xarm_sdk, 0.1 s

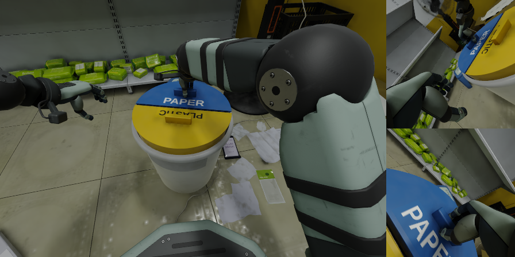R 627 -30 427, 3 2 -100, 100 -5 3, 11, tips 13 25 104, 17 49 105, 3 47 105, -10 45 102. L 517 229 469, 21 -10 -97, -87 43 -24, 50, tips 13 -9 104, 18 -71 105, 4 -71 105, -11 -71 102. Base. Head -6 48. Camera 130 -7 784, 67 -7 -74, -10 -99 0
right.set_servo_cartesian([626.5, -29.7, 426.5, 178.4, -1.1, 87.3])
right.set_gripper_position(117)
right.move_thumb(13.0, 24.6, 104.4)
right.move_index(17.0, 49.1, 105.2)
right.move_middle(3.3, 47.4, 105.3)
right.move_ring(-9.8, 45.4, 102.4)
left.set_servo_cartesian([517.3, 229.4, 468.7, -166.3, 0.0, -116.3])
left.set_gripper_position(524)
left.move_thumb(13.0, -8.6, 103.9)
left.move_index(17.6, -71.0, 105.0)
left.move_middle(3.7, -70.7, 105.1)
left.move_ring(-10.6, -71.2, 102.1)
base.move(0.0, 0.0, 0.0)
head.move(-5.9, 47.9)

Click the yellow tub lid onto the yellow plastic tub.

right.set_servo_cartesian([623.8, -30.1, 413.9, 179.0, -0.9, 87.4])
right.set_gripper_position(0)
right.move_thumb(12.0, 37.5, 100.5)
right.move_index(17.0, 42.1, 102.4)
right.move_middle(3.1, 44.1, 103.4)
right.move_ring(-9.6, 44.1, 102.0)
left.set_servo_cartesian([517.7, 229.3, 468.4, -166.3, 0.0, -116.3])
left.move_thumb(13.0, -8.6, 104.0)
left.move_middle(3.6, -71.0, 104.8)
left.move_ring(-10.7, -71.4, 102.1)
head.move(-6.0, 47.9)
